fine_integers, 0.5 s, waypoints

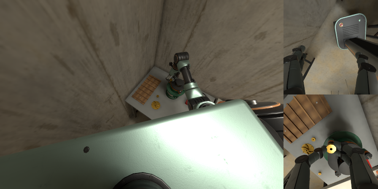R 507 -364 195, -1 0 -100, 17 -99 0, 14, tips 0 -17 145, 12 15 147, -12 14 146. L 70 275 53, 0 0 -100, -27 -96 0, 126, tips 0 75 146, 12 -74 147, -12 -74 147. Base. Camera 112 -15 867, 42 -10 -90, -23 -97 0
50731,-36442,19470,31289,2717,-115,1438,0,-1714,14473,1151,1490,14658,-1151,1378,14626,7031,27471,5346,-31110,4257,16,12610,0,7497,14555,1152,-7362,14675,-1152,-7388,14679,0,0,0

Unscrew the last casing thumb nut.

50603,-36473,19566,24611,19517,-100,0,0,-268,13868,1152,189,14148,-1152,144,14142,7016,27484,5337,-31106,4258,8,12610,0,7516,14544,1151,-7410,14652,-1152,-7399,14671,0,0,3
